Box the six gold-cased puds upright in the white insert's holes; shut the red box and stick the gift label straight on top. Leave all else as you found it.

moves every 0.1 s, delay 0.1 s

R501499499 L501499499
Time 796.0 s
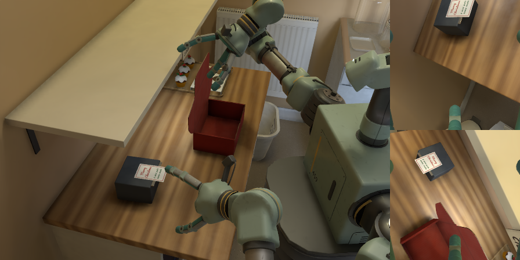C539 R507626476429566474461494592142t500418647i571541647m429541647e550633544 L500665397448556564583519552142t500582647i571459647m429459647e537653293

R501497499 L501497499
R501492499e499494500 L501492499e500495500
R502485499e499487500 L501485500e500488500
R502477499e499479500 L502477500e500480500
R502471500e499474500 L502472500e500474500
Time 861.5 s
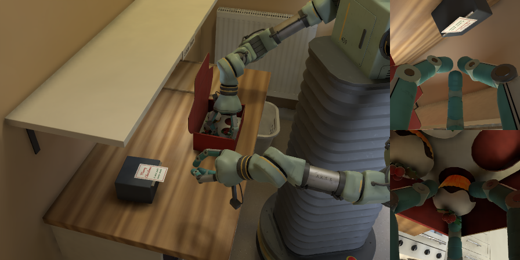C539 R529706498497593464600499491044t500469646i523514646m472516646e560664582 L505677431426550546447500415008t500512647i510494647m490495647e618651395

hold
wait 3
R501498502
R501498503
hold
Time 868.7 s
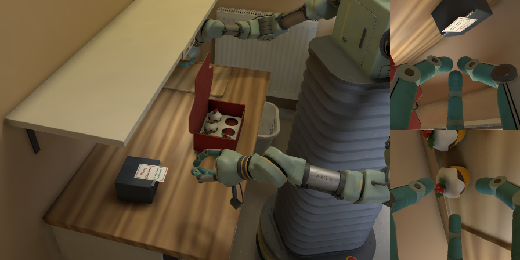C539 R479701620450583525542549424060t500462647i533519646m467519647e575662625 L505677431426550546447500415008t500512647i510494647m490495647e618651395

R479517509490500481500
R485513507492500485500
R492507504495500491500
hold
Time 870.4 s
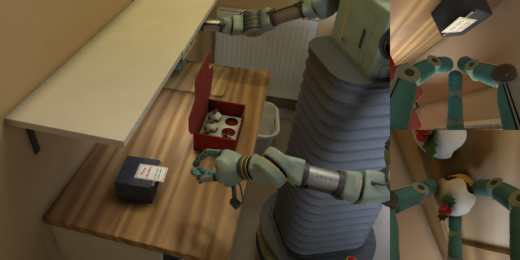C539 R472707622468593516551531420048t500467647i526516647m472517647e562653616 L505677431426550546447500415008t500512647i510494647m490495647e619651395

Rt500507498i495497498m508495498
Rt500508498i494496497m509494497
hold
R504496499500500501500m508495498
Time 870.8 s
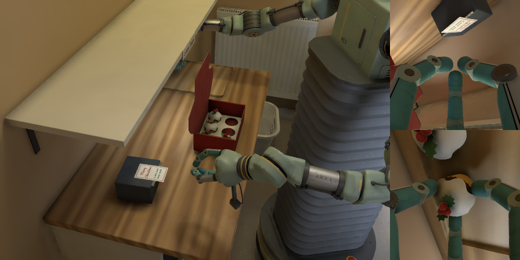C539 R472708622468593516551531420045t500468647i526515646m474516646e562653616 L505677431427550546447500415008t500512647i510494647m490495647e619651395

R508490498501501503500
R520488495502504504500
R539488489503509505500e530527517
R556492484503514504500
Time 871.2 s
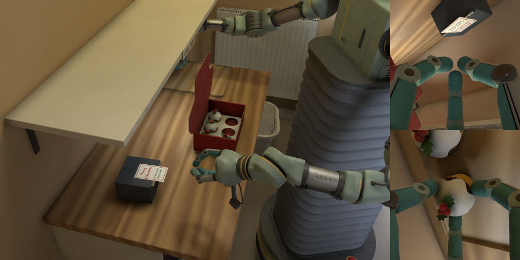C539 R477705621465592519547535419045t500469646i526515646m474515647e568657620 L505677431427550546447500415008t500512647i510494647m490495647e619651395

R567494481503517504500
R571494480503519504500
R572495480503520504500
R570495478503520504500
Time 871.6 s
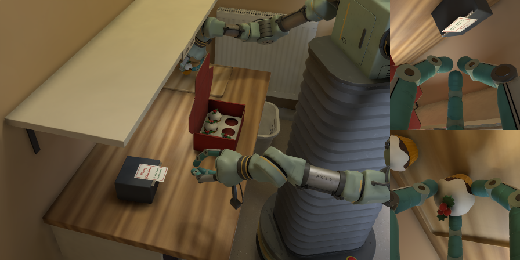C539 R499703615465589529528539412044t500469646i526515646m474515647e582668626 L505677431426550546447500415008t500512647i510494647m490495647e619651395

R565494474503520503500e526532483
R557492472502520502500e517529475
R541491471501517501500e504519476
R525489472500513501500e486490500
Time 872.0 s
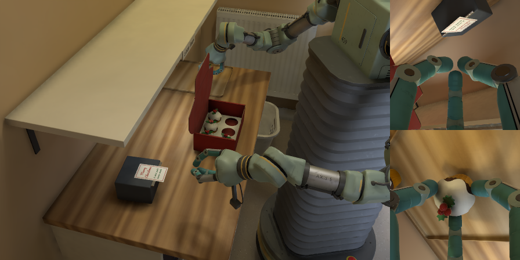C539 R518701607470588538507542409044t500469646i526515646m475515647e590677621 L505677431426550546447500415008t500512647i510494647m490495647e618651395

R515490474500511501500i493497499m507497498e472464521
R513491478500511500500e464449530
R515493479499512499500e461446524
R517491473498514498500e456444511
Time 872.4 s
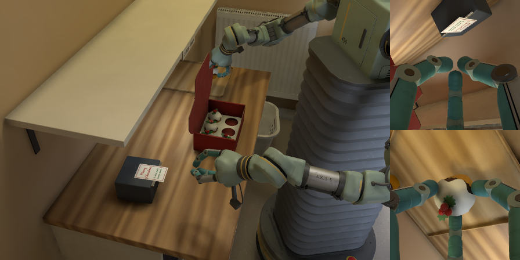C539 R523699598473587541496542409044t500470646i526515647m475515647e580665628 L505677431426550546447500415008t500512647i510494647m490495647e618651395

R518487465498516498500e451443498
R520483457498519499500
R524481451498522499500
R527479446497524499500e445435463
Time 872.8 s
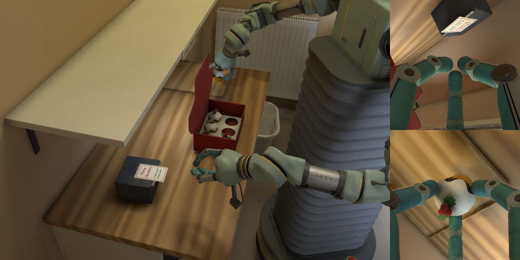C539 R529695585483588544480540411044t500470646i526515647m475515647e564646626 L505677431426550546447500415008t500512647i510494647m490495647e618651395

R530478444497525499500e448432454
R528477441497526499500e454435446
R524479439497526499500e463448441
R516481435496527499500
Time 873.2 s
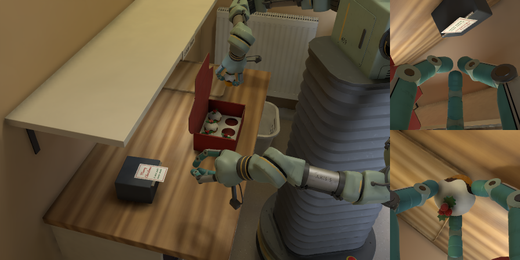C539 R539689567496590544456538419043t500470646i526515647m475515647e549625610 L505677431426550546447500415008t500512647i510494647m490495647e618651395

R506486433496526500500
R497491432495526500500
R492495433495525501500e489497441
R491501436494524501500e494506447
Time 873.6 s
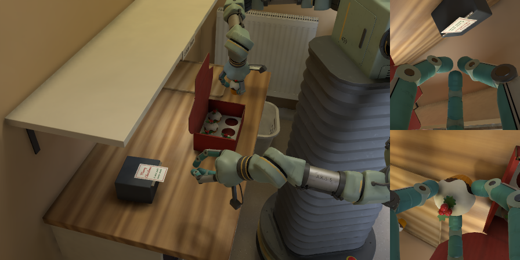C539 R539685545508591540434535434043t500470646i526515647m475515647e543618590 L505677430426550546447500415008t500512647i510494647m490495647e619651395

R493513443495521501500e498516452
R496525455496517501500e502525461
R498538473497510501500e506537476
R500543489
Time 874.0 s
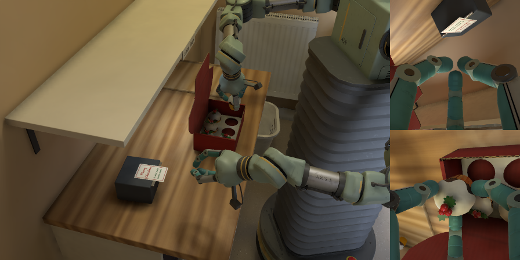C539 R538692528515593534421532447043t500470646i526515647m475515647e543624576 L505677430426550546447500415008t500512647i510494647m490495647e619651395

R501540498
R501532501t500504499i493497497m507498498
R501522501
R501515501
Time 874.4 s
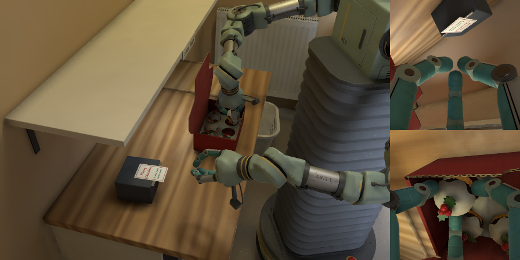C539 R537704527516593533421531448043t500470646i525515646m475516647e545634575 L505677431427550546447500415008t500512647i510494647m490495647e619651395

hold
hold
hold
hold
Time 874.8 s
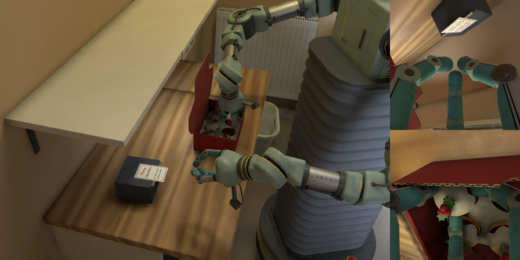C539 R537706527515593532421531448043t500470646i525515646m475516647e545636575 L505677430426550546447500415008t500512647i510494647m490495647e619651395

hold
hold
R501498502
R501498503
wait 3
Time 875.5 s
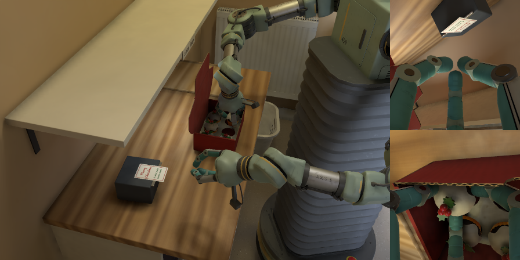C539 R537706528515593532421531448043t500470646i525515646m475516646e545636576 L505677430426550546447500415008t500512647i510494647m490495647e619651395

R501499501i495497498m506497498
Rt500501499i498499499m502499499
Rt500499500i501500500m499500500
Rt500498500i501501500m498501500
Rt500497500i502502500m498502500
hold
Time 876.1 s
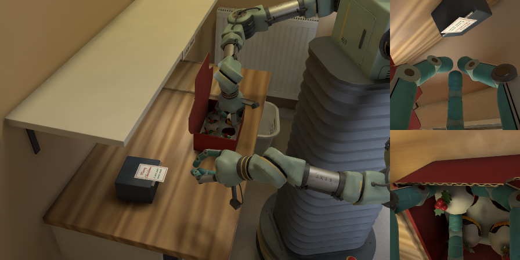C539 R537706527515593532421531448047t500468646i527516646m474517647e545636575 L505677430426550546447500415008t500512647i510494647m490495647e618651395

R501498501i501501500
R501491501m499500500
R501481501
R501466504500499501500
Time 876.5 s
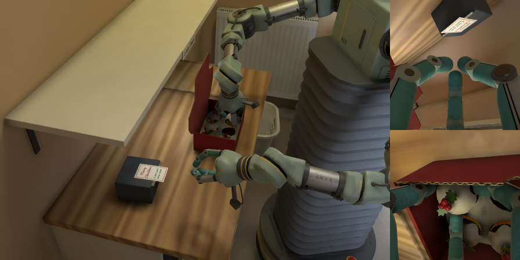C539 R537704527515593532421531448050t500466646i528517646m472518647e545634576 L505677430426550546447500415008t500512647i510494647m490495647e619651395

R502453509500498502500i501500500m499500500e492466509
R504454523500493506500e493465523
R507463539501488509500m499499500e497472538
R509478555501483513500e502483551
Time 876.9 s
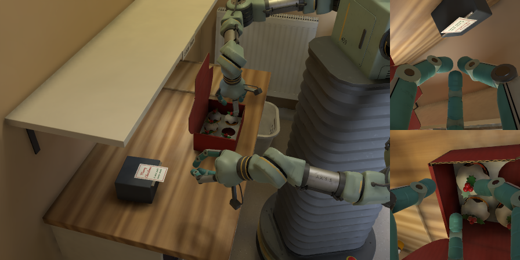C539 R538691533508594533422527443051t500466646i528517646m472518647e543623582 L505677430426550546447500415008t500512647i510494647m490495647e619651395

R509488563502481514500i501500500e508495560
R505496568502480515500
R501502570502481514500
R490505569501483513500
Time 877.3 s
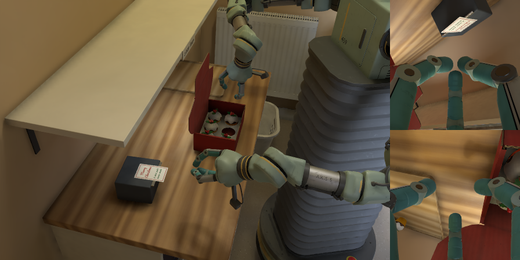C539 R538689554485593534433516427051t500466646i529517646m471517647e546622603 L505677431426550546447500415008t500512647i510494647m490495647e619651395

R480506567501485511500e534523569
R469506564501487510500e539526566
R463506563501488509500e542527558
R460505563501489509500
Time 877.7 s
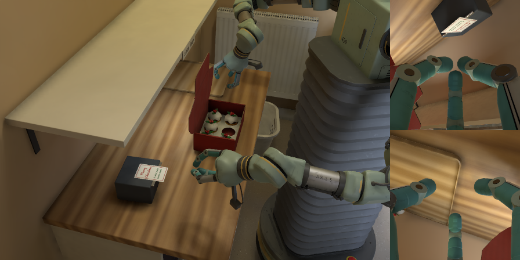C539 R529691574469590531444509418051t500466646i529517646m471517647e558630626 L505677431426550546447500415008t500512647i510494647m490495647e618651395

R461505563502489509500
R462505564502488509500
R463505564502488509500
R463505564501488509500
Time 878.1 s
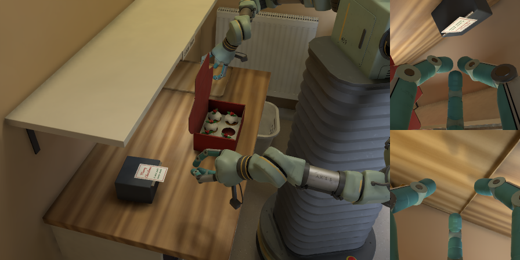C539 R516693595458586527454506411051t500466646i529517646m471517647e572633641 L505677431427550546447500415008t500512647i510494647m490495647e618651395

R463505563501488510500
R463505563501488510500
R463505563501488510500
R463505563501488509500
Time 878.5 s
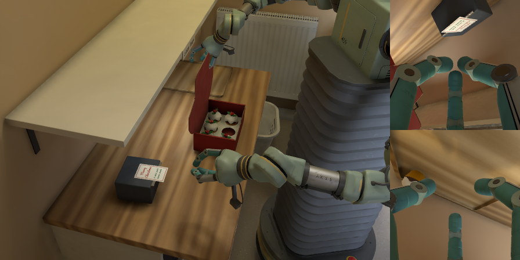C539 R503695615446581522465502406051t500466646i529517646m471517647e583631651 L505677431426550546447500415008t500512647i510494647m490495647e618651395

R463505563501488509500
R468504555500489508500
R474503545500491507500
R484501528500494505500
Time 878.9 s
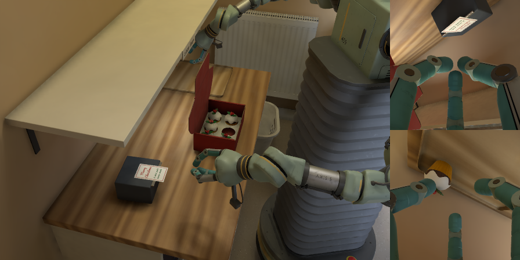C539 R492697634437576515477500403051t500466646i529517646m471517647e589629655 L505677431427550546447500415008t500512647i510494647m490495647e618651395

R492499514
hold
hold
R501499499
